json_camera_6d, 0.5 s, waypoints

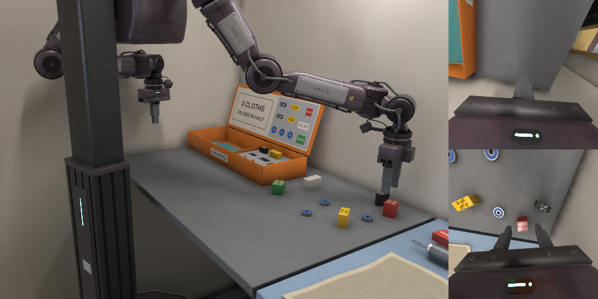R 441 96 1067, -1 96 29, 67 -21 72, 49. L -260 -111 1508, 0 96 29, -76 18 -63, 0. Base. Camera 1278, 1 -96 -29
{"right": {"position": [0.441, 0.096, 1.067], "rotation": [-0.746, -0.202, 0.634, 0.666, -0.210, 0.716], "gripper": 0.049}, "left": {"position": [-0.260, -0.111, 1.508], "rotation": [0.655, 0.220, -0.723, -0.756, 0.184, -0.628], "gripper": 0.000}, "base": [0.000, 0.000, 0.000]}

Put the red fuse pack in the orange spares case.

{"right": {"position": [0.447, 0.104, 1.060], "rotation": [-0.743, -0.199, 0.639, 0.670, -0.208, 0.713], "gripper": 0.049}, "left": {"position": [-0.260, -0.111, 1.509], "rotation": [0.655, 0.221, -0.723, -0.756, 0.184, -0.629], "gripper": 0.003}, "base": [0.000, 0.000, 0.000]}
